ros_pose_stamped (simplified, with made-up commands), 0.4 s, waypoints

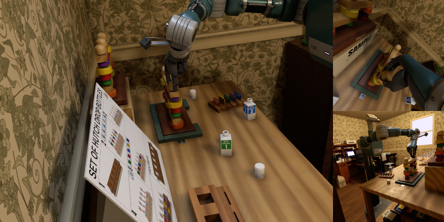R 586 -26 178, 2 1 -100, 4 -100 -1, 24, tips 13 27 124, 24 66 125, 6 66 125, -10 43 56, -22 42 51. Base. Camera 712 919 572, -9 -89 -45, -98 15 -10
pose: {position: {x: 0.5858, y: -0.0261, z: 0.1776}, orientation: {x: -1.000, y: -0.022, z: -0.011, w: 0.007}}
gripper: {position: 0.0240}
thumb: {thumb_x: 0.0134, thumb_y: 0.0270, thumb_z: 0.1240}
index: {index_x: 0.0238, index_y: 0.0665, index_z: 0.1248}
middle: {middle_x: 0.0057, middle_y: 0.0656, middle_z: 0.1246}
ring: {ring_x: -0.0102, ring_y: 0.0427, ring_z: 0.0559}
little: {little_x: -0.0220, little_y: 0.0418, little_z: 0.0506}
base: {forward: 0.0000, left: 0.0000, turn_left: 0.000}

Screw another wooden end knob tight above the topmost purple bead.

pose: {position: {x: 0.5851, y: -0.0259, z: 0.1792}, orientation: {x: -0.998, y: -0.068, z: -0.012, w: 0.003}}
gripper: {position: 0.0252}
thumb: {thumb_x: 0.0134, thumb_y: 0.0259, thumb_z: 0.1241}
index: {index_x: 0.0240, index_y: 0.0676, index_z: 0.1249}
middle: {middle_x: 0.0057, middle_y: 0.0666, middle_z: 0.1246}
ring: {ring_x: -0.0103, ring_y: 0.0429, ring_z: 0.0558}
little: {little_x: -0.0214, little_y: 0.0410, little_z: 0.0510}
